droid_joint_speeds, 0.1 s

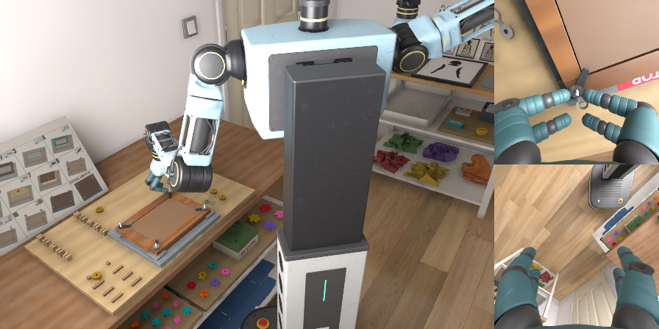R joints 19 115 -13 126 -66 83 118, 341 -370 424, 0 0 -100, 0 100 0, 112, tips 19 -66 131, 19 66 131, -19 66 131, -19 -66 131. L joints -19 14 21 104 19 -90 -82, 299 408 54, 0 0 -100, -41 91 0, 14, tips 19 15 109, 19 -15 109, -19 -15 109, -19 15 109. Torso joints 830. Base. Camera -881 272 904, 83 -10 -55, -14 -99 -4

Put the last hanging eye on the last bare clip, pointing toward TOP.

[0.00, 0.00, 0.00, 0.00, 0.00, 0.00, 0.00, 0.00, 0.000, 0.000, 0.000, 0.000, 0.000, 0.000, 0.000, 0.000, 0.000, 0.000, 0.000, 0.000, -0.11, 0.08, -0.06, 0.31, 0.09, -0.18, -0.16, 0.88, 0.000, 0.000, 0.000, 0.000, 0.000, 0.000, 0.000, 0.000, 0.000, 0.000, 0.000, 0.000, 0.000, 0.000, 0.000, 0.00]
